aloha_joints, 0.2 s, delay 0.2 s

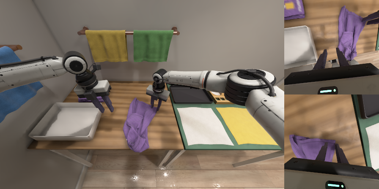R joints 86 13 -110 62 -84 70 78, 557 -91 811, 0 0 -100, -49 -87 0, 34. L joints 91 49 -92 107 95 -82 -122, 444 181 942, 0 -14 -99, 0 -99 14, 40. Torso joints 373. Base. Head 0 45. Camera 151 0 1345, 71 0 -71, 0 -100 0
[1.597, 0.851, -1.604, 1.867, 1.660, -1.436, -2.134, 0.31, 1.500, 0.221, -1.912, 1.083, -1.464, 1.223, 1.365, 0.26, 0.373, 0.000, 0.000, 0.000, 0.001, 0.787]

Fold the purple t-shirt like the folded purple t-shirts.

[1.597, 0.851, -1.604, 1.867, 1.660, -1.436, -2.134, 0.31, 1.473, 0.208, -1.919, 1.063, -1.477, 1.201, 1.365, 0.26, 0.373, 0.000, 0.000, 0.000, 0.002, 0.786]
